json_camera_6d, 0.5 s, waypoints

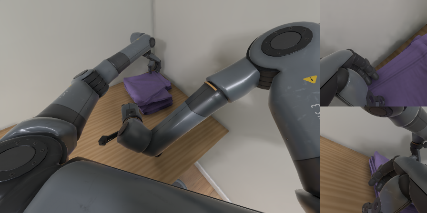R -146 52 499, -19 35 92, -20 -93 32, 34, tips 17 21 124, 26 72 125, 6 72 125, -15 73 121. L -44 -247 748, -14 65 75, -83 34 -45, 32, tips 17 -22 124, 26 -71 125, 6 -71 125, -15 -71 121. Base. Head 14 52. Camera 519, 0 -61 -79
{"right": {"position": [-0.146, 0.052, 0.499], "rotation": [-0.962, 0.119, -0.244, -0.196, -0.928, 0.317], "gripper": 0.034, "thumb": [0.017, 0.021, 0.124], "index": [0.026, 0.072, 0.125], "middle": [0.006, 0.072, 0.125], "ring": [-0.015, 0.073, 0.121]}, "left": {"position": [-0.044, -0.247, 0.748], "rotation": [0.543, 0.685, -0.486, -0.828, 0.338, -0.447], "gripper": 0.032, "thumb": [0.017, -0.022, 0.124], "index": [0.026, -0.071, 0.125], "middle": [0.006, -0.071, 0.125], "ring": [-0.015, -0.071, 0.121]}, "base": [0.000, 0.000, 0.000], "head": [0.244, 0.909]}

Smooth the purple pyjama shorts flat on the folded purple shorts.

{"right": {"position": [-0.146, 0.052, 0.499], "rotation": [-0.962, 0.119, -0.244, -0.196, -0.928, 0.317], "gripper": 0.034, "thumb": [0.017, 0.021, 0.124], "index": [0.026, 0.072, 0.125], "middle": [0.006, 0.072, 0.124], "ring": [-0.015, 0.073, 0.120]}, "left": {"position": [-0.046, -0.243, 0.757], "rotation": [0.544, 0.685, -0.485, -0.827, 0.339, -0.448], "gripper": 0.033, "thumb": [0.017, -0.023, 0.123], "index": [0.026, -0.071, 0.125], "middle": [0.006, -0.072, 0.125], "ring": [-0.015, -0.071, 0.121]}, "base": [0.000, 0.000, 0.000], "head": [0.245, 0.909]}
